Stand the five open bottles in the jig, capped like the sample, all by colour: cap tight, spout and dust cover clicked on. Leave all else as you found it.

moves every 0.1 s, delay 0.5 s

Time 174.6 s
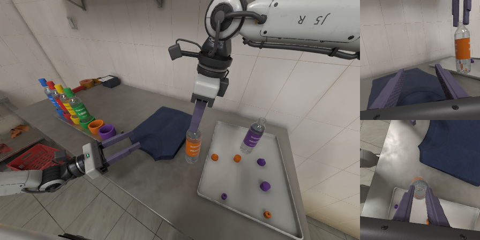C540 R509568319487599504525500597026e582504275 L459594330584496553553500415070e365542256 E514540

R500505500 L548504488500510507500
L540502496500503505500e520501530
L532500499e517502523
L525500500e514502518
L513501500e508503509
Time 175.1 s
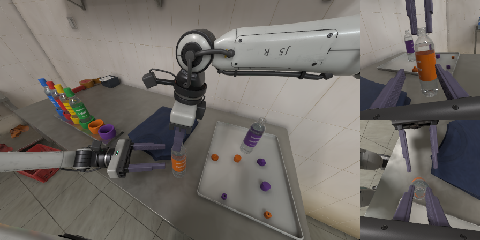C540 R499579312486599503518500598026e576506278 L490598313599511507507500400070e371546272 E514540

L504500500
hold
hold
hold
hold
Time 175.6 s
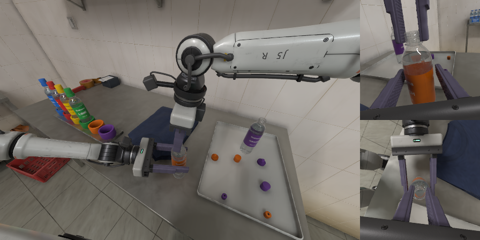C540 R499580312486599503518500598026e576507279 L508599311599517501501500400070e381548288 E514540

L499500501
hold
L500500501
hold
hold
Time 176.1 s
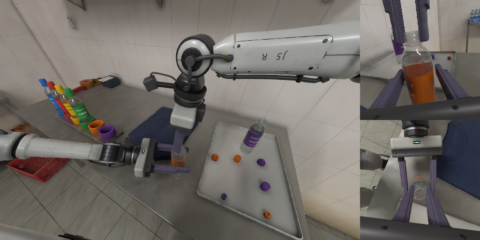C540 R499580312486599503518500598026e576507279 L509599312599517502502500400070e382548288 E514540

R500500500500499500517 L500499500500500500496
R500501500
hold
L500501500500500500496
hold
L500500500500500500496
hold
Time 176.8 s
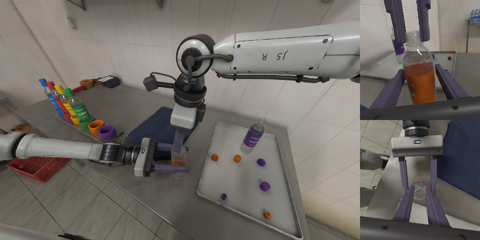C540 R499580312486599503518500598026e576507279 L508599312599517502502500400070e382548288 E514540

L500500500500500500496
hold
L500500500500500500496
hold
L500500500500500500496
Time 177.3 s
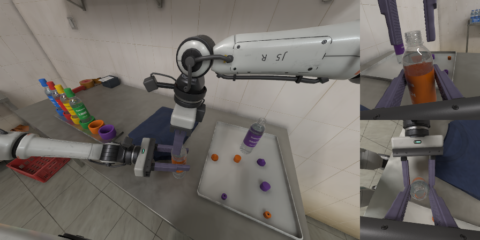C540 R499580312486599503517500598043e576507279 L508599312599517502502500400058e382548288 E514540

hold
hold
hold
R501492500 L500500501500500500496
R502479499 L500500501500500500509
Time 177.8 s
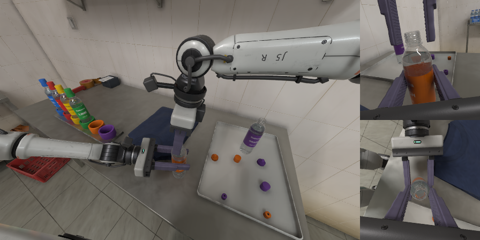C540 R499580312486599503517500598043e576507279 L508599312599517502502500400052e382548288 E514540

R516479496500500499500 L500500500500500500490
R536490491499500497500 L500500500
R548508490499500497500
R540517493499500497500
R518512497 L500500500500500500509
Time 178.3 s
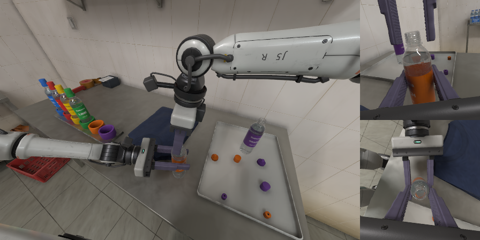C540 R499579312486599503517500598043e576507279 L508599312599517502502500400050e382548288 E514540

R503503500
hold
hold
R506504505 L500500500500500500509
R512509511
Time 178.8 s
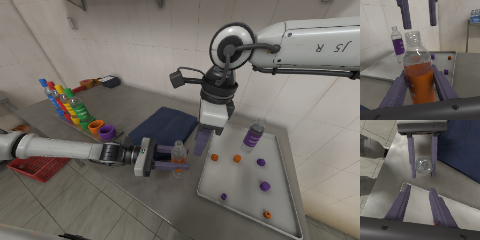C540 R516577308490599502517500598043e589506273 L508599312599517502502500400048e382548288 E514540

R521523519
R527538525
R530545527500501500500
R530546527500503499500
R531547526499509495500
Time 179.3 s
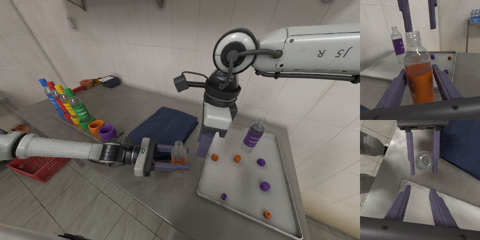C540 R518579309491600502517500598043e591507273 L508599312599517502502500400058e382548288 E514540

R528546523499513492500
R520539516499511494500e490514509
R512529510500507497500
R505515504
R501505501
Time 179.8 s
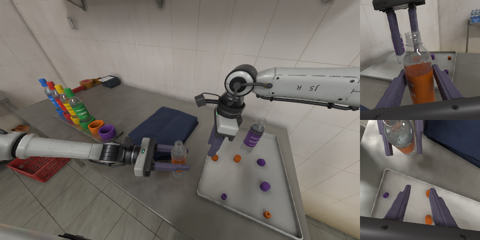C540 R531598321491600501519501598043e596519275 L508599312599517502502500400058e382548288 E514540

hold
R500500500500500499500
hold
hold
hold
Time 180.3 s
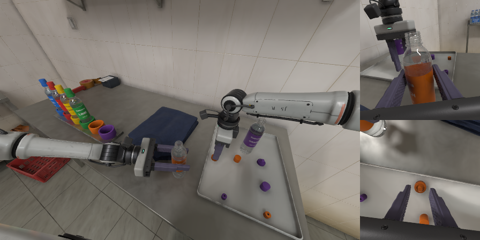C540 R541616329499600500535500594043e593527279 L508599312599517502502500400058e382548288 E514540

hold
hold
R499499500
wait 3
R501509500
R501517500
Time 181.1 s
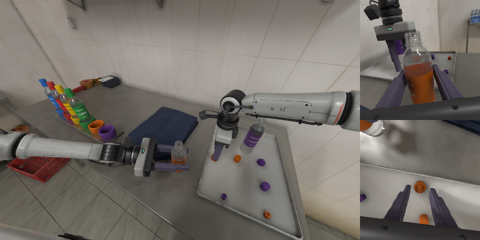C540 R541616329500600500535500594043e592527279 L508599312599517502502500400058e382548288 E514540

R500520500
R500518500
R500512500
hold
hold
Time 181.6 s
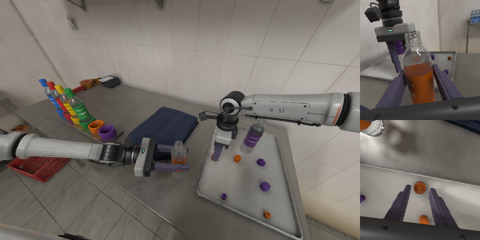C540 R541619329500600500534500594043e592528279 L508599312599517502502500400058e382548288 E514540

R500499500500500500481
hold
hold
hold
hold
hold
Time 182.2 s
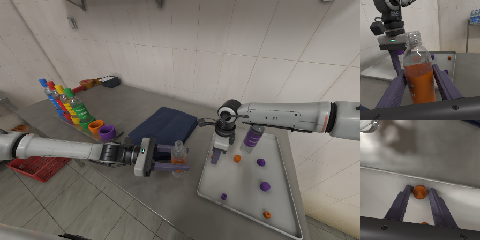C540 R541625329500600500534500594043e592532280 L508599312599517502502500400058e382548288 E514540

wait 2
R498488501500499500490 L500500500500500500496
R493476505500496500500
R482468512500485500500
R471467519500473500500
R466469523500466500500 L500500500500500500496
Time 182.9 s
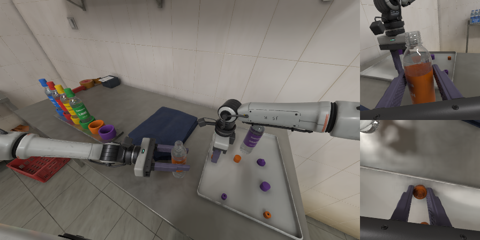C540 R541625329500600500534500594030e592531280 L508599312599517502502500400058e382548288 E514540

R466471524500462500500
R467473522500460500500 L500500500500500500496
R468474519501459500500
R468473513501458500500
R470471507501458500500
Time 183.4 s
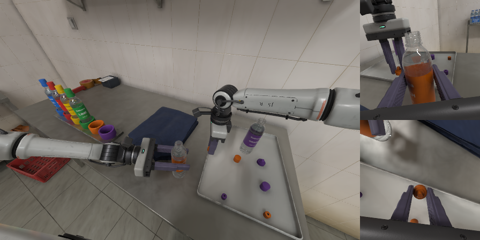C540 R534612334500600500513500599030e585528282 L508599312599517502502500400054e382548288 E514540

R473470496501458500500
R477469486501457500500
R482470476500458500500
R487472469499459500500
R491473464499459500500e515481494
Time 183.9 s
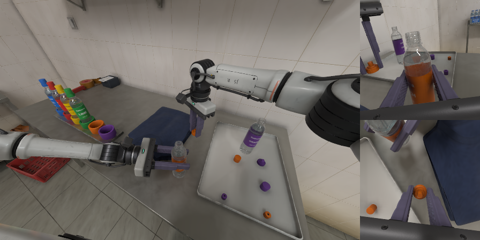C540 R516597345500600499442500582030e563527287 L508599312599517502502500400048e382548288 E514540

R492475460499460500500e516481493
R493477456499462500500
R493482456499466500500
R494496465499477500500
R496509478499488500500
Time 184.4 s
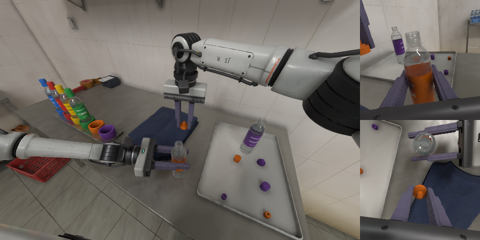C540 R504581336500600501401500516030e560519285 L509599312599517502502500400048e382548288 E514540

R498510490
hold
hold
R500500500500500500500
R500501500
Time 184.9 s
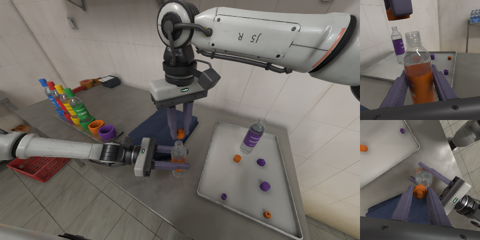C540 R500571314500600501411500454030e568512282 L508599312599517502502500400048e382548288 E514540

R500503501
R500505501
R500505501
R500505500
R500506500
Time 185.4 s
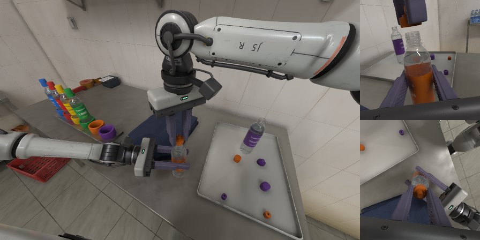C540 R500573311500600500413500450030e569513283 L508599312599517502502500400048e382548288 E514540

R501507500
hold
R500502500
hold
hold
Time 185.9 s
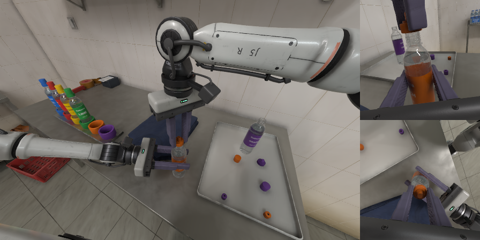C540 R500575312500600500413500450030e569514283 L508599312599517502502500400048e382548288 E514540

R500502500500524500500
R500502500500548500500
R500502500500557500500e499489496
R500502500500558500500
R500502500500558500500
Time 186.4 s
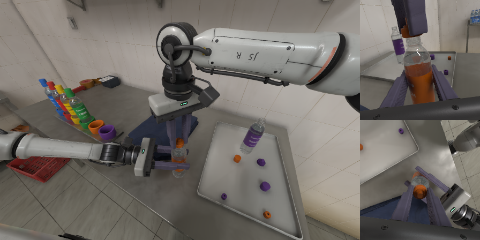C540 R500577312500600500413500450030e569514283 L508599312599517502502500400048e382548288 E514540

R500502500500558500500
R500502500500558500500e497487495
R500502500500558500500
R500502501500558500500
R500502501500558500500e495487494
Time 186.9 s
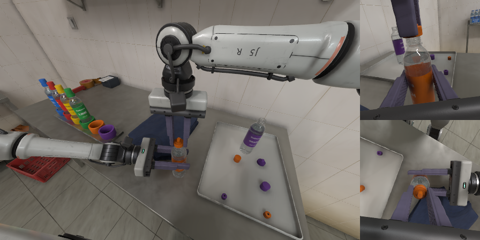C540 R500577312500600500403500525030e569510282 L508599312599517502502500400048e382548288 E514540

R500502501500558500500
R500502500500558500500
R500502500500558500500e493485492
R500502501500557500500
R500502501500557500500
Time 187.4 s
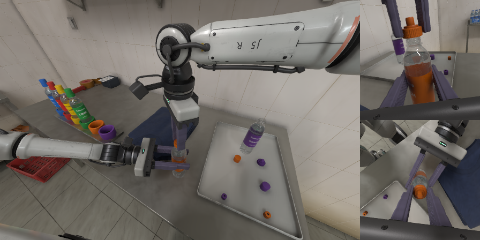C540 R500577312500600500476500597030e567504279 L508599312599517502502500400048e382548288 E514540

R500502500500558500500
R500502500500558500500e489484489
R500502500500558500500
R500502500500558500500
R500502500500558500500
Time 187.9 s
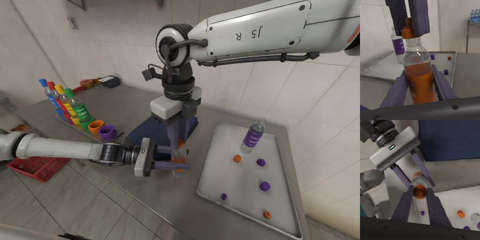C540 R500577312500600500574500567030e564497275 L508600312599517502502500400048e382548289 E514540

R500502500500558500500
R500502500500558500500
R500502500500557500500e492495494
R500502500500553500511e497499498
R500502500500534500500
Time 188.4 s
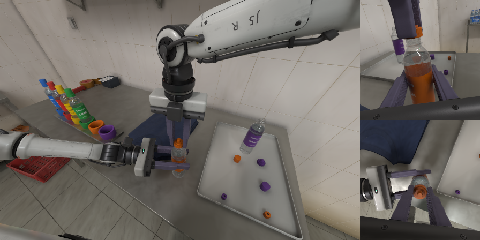C540 R500577312500600500594500467030e558489270 L509600312599517502502500400048e382548289 E514540

R500502500500513500500
hold
hold
hold
R500500500500496500500
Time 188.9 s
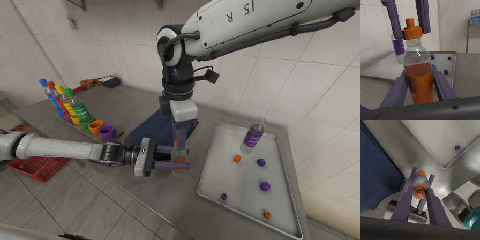C540 R500577312500600500518500402030e553485265 L508599312599517502502500400048e382548288 E514540

R500500500500476500500
R500500500500455500500
R500500500500445500500
R500500500500443500500
R500499501500443500500
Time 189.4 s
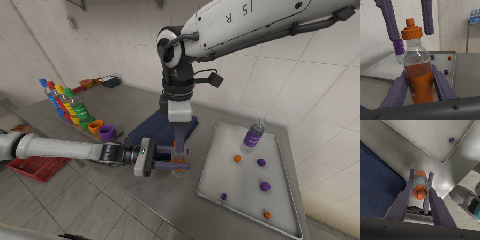C540 R500578312500600500506500400041e553484265 L508599312599517502502500400048e382548288 E514540

R500500500500443501500
R499500500500443501500
R499500500501443500500
R500500500501443500500e507512507
R500500499500443500500
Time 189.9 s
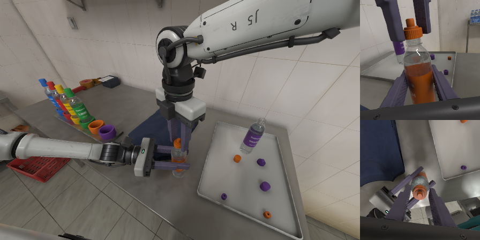C540 R500578312500600500575500433041e559490270 L508599312599517502502500400048e382548288 E514540

R500500500500444500500
R500500501500444500500
R500500500500443500500
R500500500500443500500e504511505
R500500500500443500500
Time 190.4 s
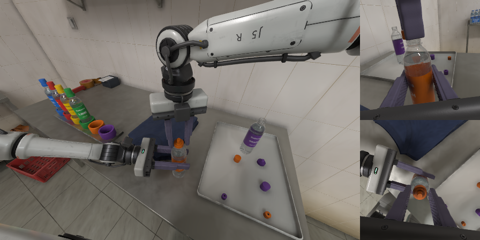C540 R500578312500600500594500534041e565498276 L508599312599517502502500400048e382548288 E514540

R500500500500443500500
R500500500500443500500
R500500500500443500500
R500500499500443500500e502508503
R500500500500443500500
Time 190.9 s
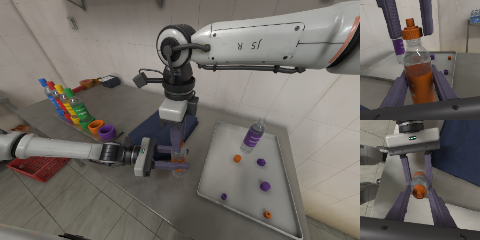C540 R500578312500600500516500599041e568505280 L508599312599517502502500400048e382548288 E514540

R500500500500443500500
R500501500500447500460
R500501500501467500500
R500500500501488500500
hold
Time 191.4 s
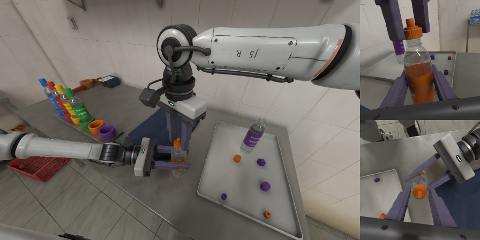C540 R500578312500600500421500561041e569512282 L508599312599517502502500400048e382548288 E514540

hold
hold
hold
hold
R500500500500525500500
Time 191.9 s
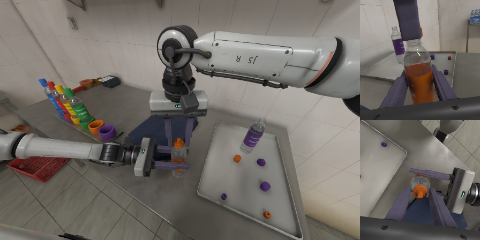C540 R500578312500600500400500493035e569516283 L508599312599517502502500400048e382548288 E514540

R500500500499549500500 L500500500500500500496
R500500500499557500500e498488496
R500500500500557500500
R500501499500558500500
R500501500500559500500
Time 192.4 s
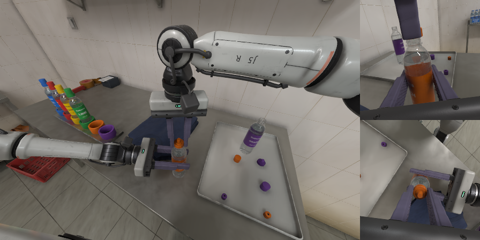C540 R500578312500600500400500494030e569516283 L508599312599517502502500400048e382548288 E514540

R500501500500558500500 L500500500500500500506
R500501500500558500500e497486494
R500501500500558500500
R500501500500558500500
R500501500500558500500
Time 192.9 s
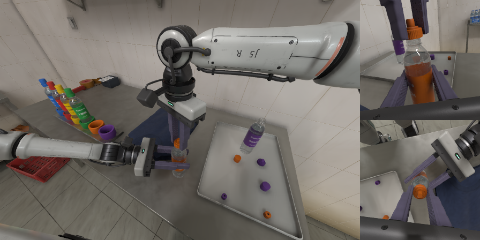C540 R500578312500600500441500581030e569510282 L508599312599517502502500400047e382548288 E514540

R500501500500558500500
R500501500500558500500e494484491
R500501500500558500500
R500502500500558500500
R500502501500558500500
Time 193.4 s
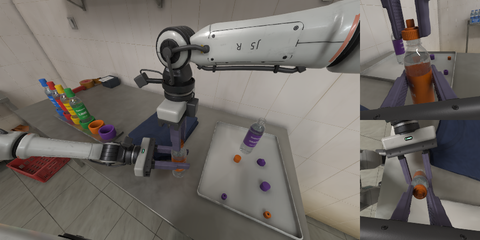C540 R500578312500600500545500590030e567504279 L508599312599517502502500400047e382548288 E514540

R500502501500558500500
R500502501500557500500
R500502500500552500500e488485489
R500502500500544500500
R500502500500536500500
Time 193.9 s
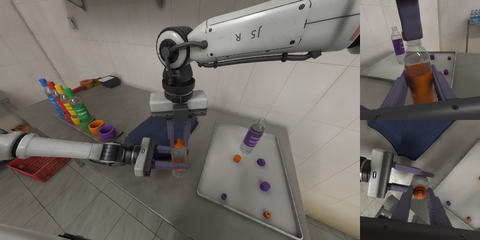C540 R500578312500600500600500502030e563496275 L508599312599517502502500400047e382548288 E514540

R500502500500531500500
R500502500500526500500
R501502501500523499500
R500502500500515500500
hold
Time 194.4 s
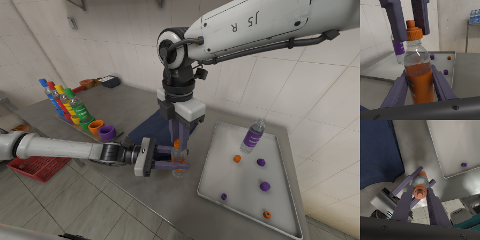C540 R500578312500600500552500414030e557488269 L509599312599517501501500400047e382548289 E514540

hold
R500500500500500500500
hold
hold
hold
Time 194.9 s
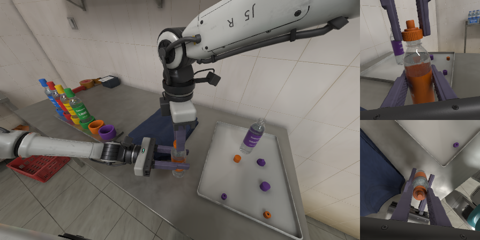C540 R500578312500600500519500402030e555486267 L508599312599516500500500400047e383548289 E514540

R500500500500501500513
hold
hold
hold
hold
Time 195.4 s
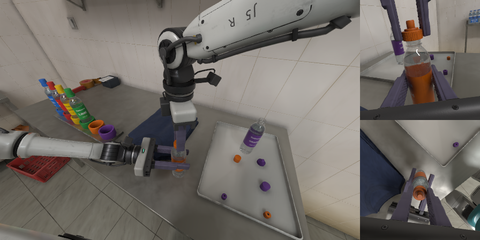C540 R500578312500600500519500402030e555486267 L509599312599517501501500400047e382548289 E514540

hold
hold
R499491500500502500500
R499479500
R505466498500498500500
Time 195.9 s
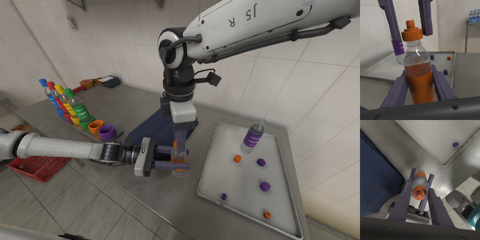C540 R500578312500600500519500402043e555486267 L509599312599517501501500400047e382548289 E514540

R512460494500493500500
R525480488500489500500
R538512481500487500487
R545530478500486500500
R545533478500485499500
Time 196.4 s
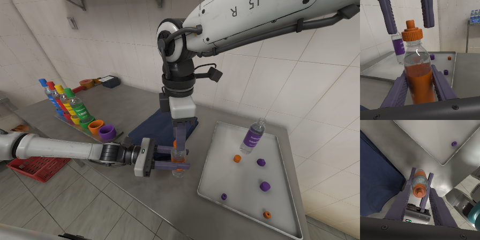C540 R500574312500600500517500401043e555485266 L508599312599517502502500400047e382548288 E514540

R544534478500484499500
R544534478499484500500
R545534478499484500500
R544533478500483499500
R544533477500483499500e539517488
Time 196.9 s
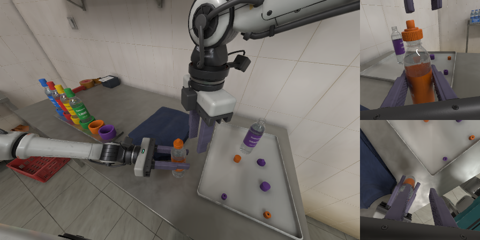C540 R515571304499600500536501407043e572480259 L508599312599517502502500400047e382548288 E514540

R544533477500484499500e550532489
R544534478500485500500e558548487
R544533479500486500500e557557480
R543533479500487499500e550559472
R541534480500489499500e541556466
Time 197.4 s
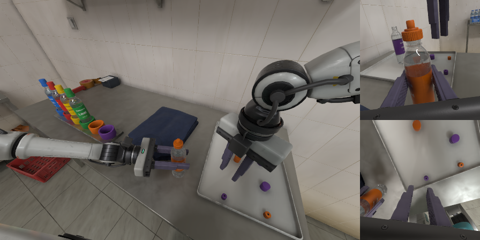C540 R539589292499600500563501422030e593486254 L508599312599517502502500400047e382548288 E514540

R531532485500492499500e527543472
R518527492500496499500e513531487
R507517497500498499500e505517497
hold
hold
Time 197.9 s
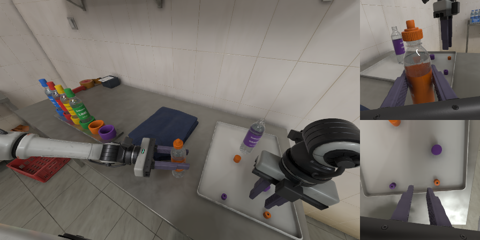C540 R563607280499600500582501443030e622511244 L508599312599517502502500400047e382548288 E514540

hold
R500510501e500509503
R500519501500501500480e501517504
R500515500
hold
